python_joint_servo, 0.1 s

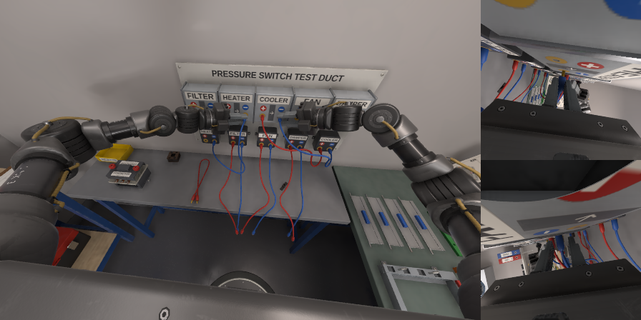R joints 63 36 -48 93 -50 -1 147, 664 -100 1172, 44 82 -38, 0 -42 -91, 28. L joints 78 39 -88 97 -9 2 162, 656 49 1171, 45 -86 -23, 0 -26 97, 12. Torso joints 839. Base. Head 6 49. Camera 128 8 1532, 66 7 -75, 10 -100 0
right.servo_j([1.094, 0.625, -0.838, 1.624, -0.870, -0.013, 2.560])
right.gripper.move(0.028)
left.servo_j([1.363, 0.681, -1.540, 1.694, -0.161, 0.043, 2.835])
left.gripper.move(0.012)
torso.move(0.839)
base.move(0.000, 0.000, 0.000)
head.move(0.099, 0.850)

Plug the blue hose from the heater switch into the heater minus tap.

right.servo_j([1.094, 0.624, -0.839, 1.618, -0.870, -0.009, 2.557])
left.servo_j([1.364, 0.668, -1.537, 1.663, -0.163, 0.059, 2.833])
left.gripper.move(0.000)
